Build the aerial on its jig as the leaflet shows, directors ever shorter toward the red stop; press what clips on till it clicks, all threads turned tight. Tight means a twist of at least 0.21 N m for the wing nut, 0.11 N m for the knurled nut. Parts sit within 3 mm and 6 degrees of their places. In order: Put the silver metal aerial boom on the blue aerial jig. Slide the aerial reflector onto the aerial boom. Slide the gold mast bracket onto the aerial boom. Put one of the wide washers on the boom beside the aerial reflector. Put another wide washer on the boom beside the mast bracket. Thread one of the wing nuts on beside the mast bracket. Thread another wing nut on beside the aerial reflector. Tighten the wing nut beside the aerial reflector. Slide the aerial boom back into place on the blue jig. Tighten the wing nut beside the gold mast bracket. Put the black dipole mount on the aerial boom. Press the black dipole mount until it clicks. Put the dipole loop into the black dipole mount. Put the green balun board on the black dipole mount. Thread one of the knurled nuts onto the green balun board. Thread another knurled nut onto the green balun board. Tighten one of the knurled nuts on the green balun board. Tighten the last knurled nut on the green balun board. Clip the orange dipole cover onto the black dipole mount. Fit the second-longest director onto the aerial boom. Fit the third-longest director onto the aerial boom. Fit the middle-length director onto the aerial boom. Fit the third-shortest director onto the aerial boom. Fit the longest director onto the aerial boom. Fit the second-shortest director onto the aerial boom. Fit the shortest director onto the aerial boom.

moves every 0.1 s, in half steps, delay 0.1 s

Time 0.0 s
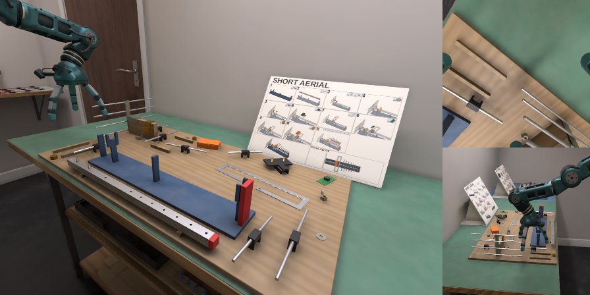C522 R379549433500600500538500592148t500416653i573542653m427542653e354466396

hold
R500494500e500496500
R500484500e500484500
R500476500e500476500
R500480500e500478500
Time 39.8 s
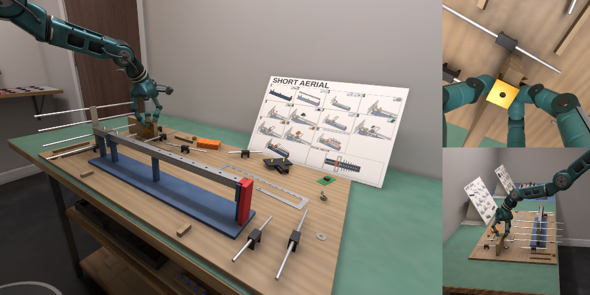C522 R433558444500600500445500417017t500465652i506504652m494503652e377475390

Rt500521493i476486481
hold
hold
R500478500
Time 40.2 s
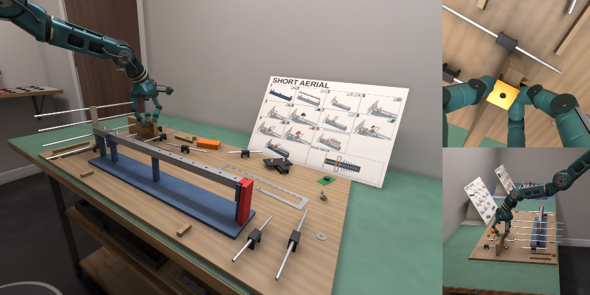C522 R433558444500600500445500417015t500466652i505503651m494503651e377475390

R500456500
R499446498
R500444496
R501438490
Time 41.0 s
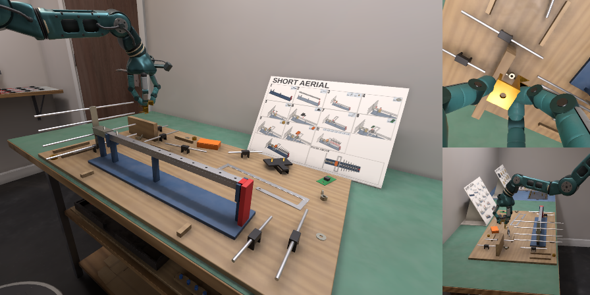C522 R433533439501600501445501417015t500466652i505503651m494503651e372482383

R506458430500500500500
R504486412499500498500
R504496401501500497500
R496502387501500497500
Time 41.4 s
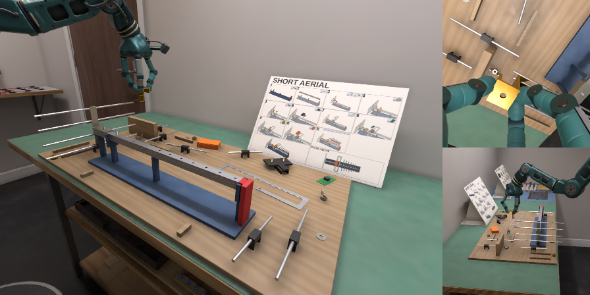C522 R435525424502600501445502417015t500466652i505503651m494503651e369487373

R489500380
R481500375499500498500
R477506380500500496500
R474532398
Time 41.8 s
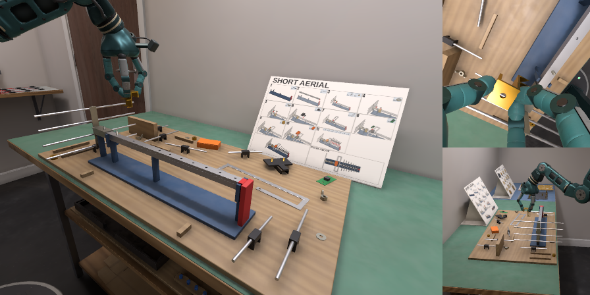C522 R433525402504600502445504417015t500466652i505503651m494503651e363492364

R476558420499500498500
R485572453
R492572479
R500564496
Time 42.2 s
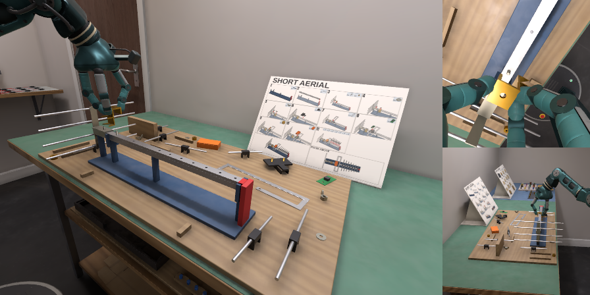C522 R429535385506600502445505417015t500466652i505503651m494503651e353496356

R501552502
R501530502
hold
R500500500
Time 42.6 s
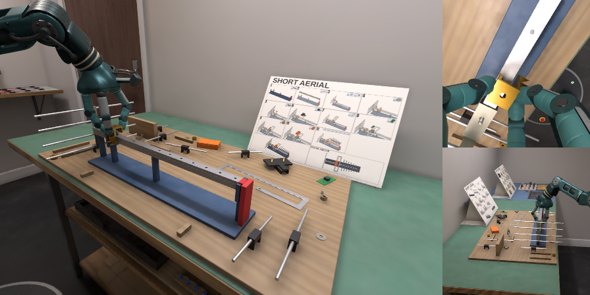C522 R429546384506600502445505417015t500466652i505503651m494503651e351496355

hold
R501500502
R502504503502500499500
R503508505
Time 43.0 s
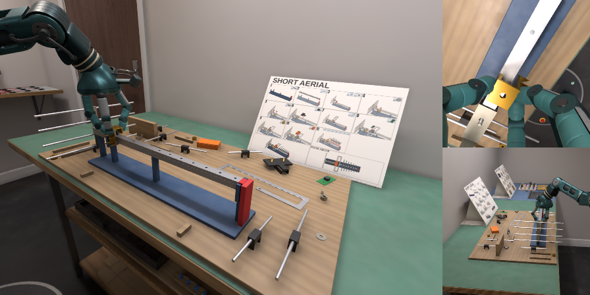C522 R429546384506600502445505417015t500466652i505503651m494503651e351496355

R502508503502502499500
R502504503
hold
hold
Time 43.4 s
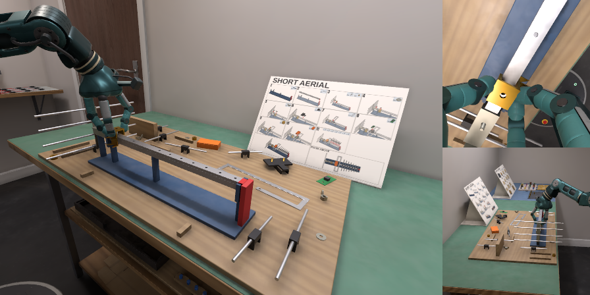C522 R429548385507600503444506417015t500466652i505503651m494503651e351496355

R498502501
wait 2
R497504499
R499504498
hold
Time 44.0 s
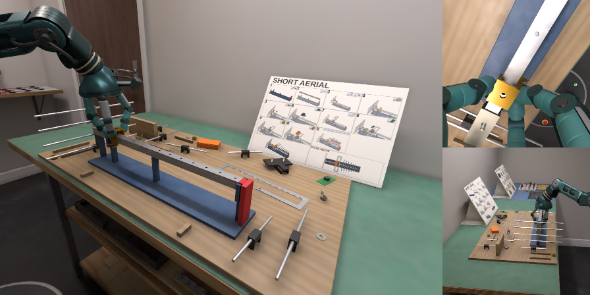C522 R429548385507600503444506417015t500466652i505503651m495503651e351496355

R501506497
hold
R503502501
R501500502
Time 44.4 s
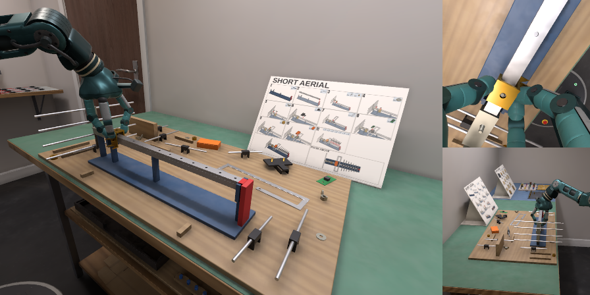C522 R429549385507600503444506417015t500466652i505503651m494503651e351496355

hold
R499502503
R498504501
R500506500
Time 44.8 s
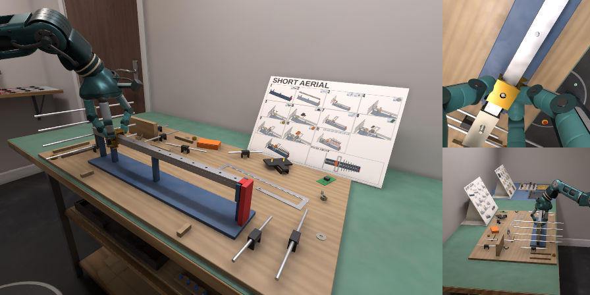C522 R429549385507600503444506417015t500466652i505503651m495503651e351496355

hold
hold
R500500500
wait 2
R500506500
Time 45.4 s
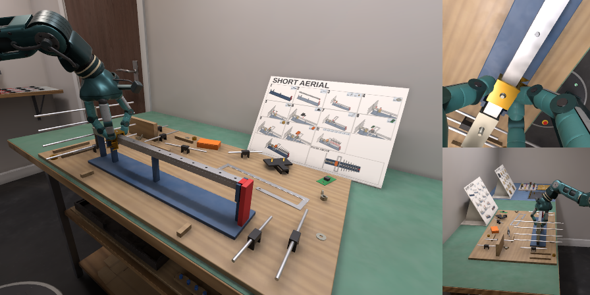C522 R429550385507600503444506417015t500466652i505503651m495503651e351496355

R500510500
R500510500
R500508500t500516495i481489487m519489487
Rt500505498i493496496m507496496
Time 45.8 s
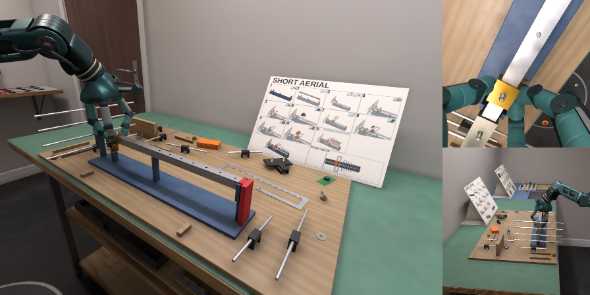C522 R429552385507600503444506417015t500466652i505503651m494503651e351496355

Rt500499500i501500500m499500500
Rt500499500
Rt500499500i501501500m499501500
Rt500499500i501501500m498501500
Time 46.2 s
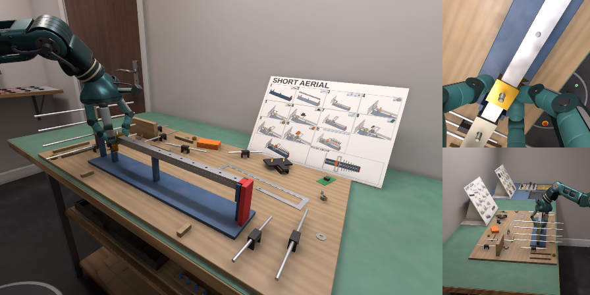C522 R429552385507600503444506417019t500464652i507504652m493504652e351496355

Rt500495500i506504500m494504500
Rt500487500i519511500m481511500
Rt500486500i526515500m475515500
Rt500491500i520512500
